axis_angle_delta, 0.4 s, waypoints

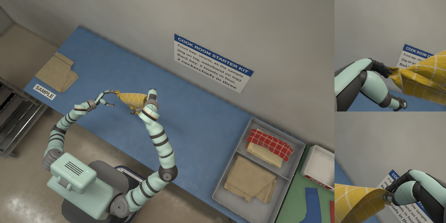R 572 -87 592, 24 23 -94, 91 28 30, 0, tips 13 39 104, 19 44 106, 4 36 103. L 519 175 358, 41 -85 -32, -91 -36 -19, 62, tips 12 -2 104, 17 -76 106, 3 -77 105. Base. Camera 203 -425 1707, 28 19 -94, 51 -86 -2

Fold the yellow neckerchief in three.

right position: 0.0 0.0 0.0; thumb: 0.5 3.2 -2.1; index: -0.5 -2.7 -1.5; middle: 0.1 -0.8 -0.5
left position: -1.3 -3.1 -1.1; rotation: -0.79 -0.32 0.53 13.8; gripper: 6.2; thumb: 0.0 0.0 0.0; index: 0.0 0.0 -0.1; middle: 0.0 0.0 0.0
base: 0.0 0.0 0.0
